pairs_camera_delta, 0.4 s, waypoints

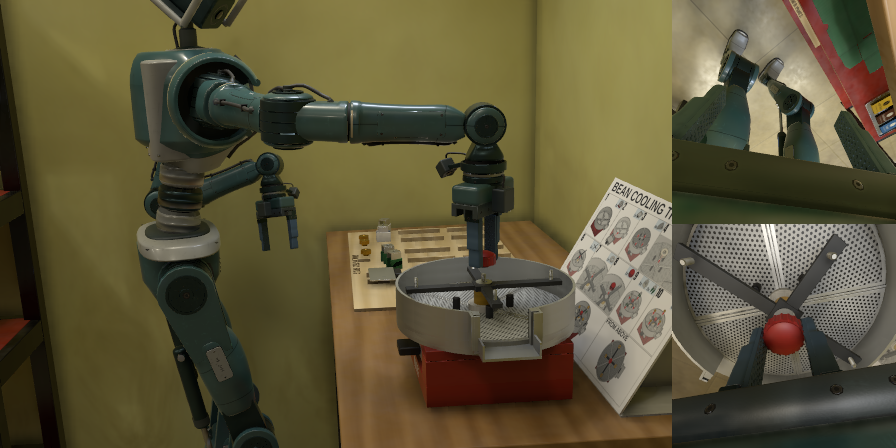R 233 50 1196, 4 97 24, 66 -21 72, 36. L -145 55 1947, 12 99 1, 65 -7 -75, 110. Base. Camera 549, -5 -97 -24

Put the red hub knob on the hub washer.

R: position x=+1 y=+2 z=+1 rotation rx=-0.1 ry=+0.0 rz=-0.2 grip=-10 | L: position x=+0 y=+0 z=+0 rotation rx=+0.2 ry=+0.1 rz=-0.4 | base forward=+0 left=+0 turn_left=+0.0
